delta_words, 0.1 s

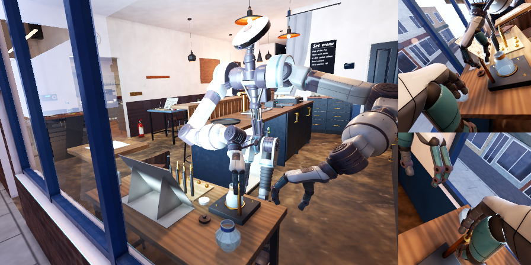R 151 460 852, -1 100 -5, -22 -5 -97, 24, tips 21 36 153, 34 79 155, 9 80 155. L 313 446 709, -26 96 6, 95 26 -19, 68, tips 21 -14 153, 34 -102 155, 9 -102 154. Base. Camera 1338, -1 22 98, 100 6 0

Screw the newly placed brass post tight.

R right 0 ccw 3 close 3t500502500i500499500m500499500 L right 0 open 1t500500500i500500500 B500500500
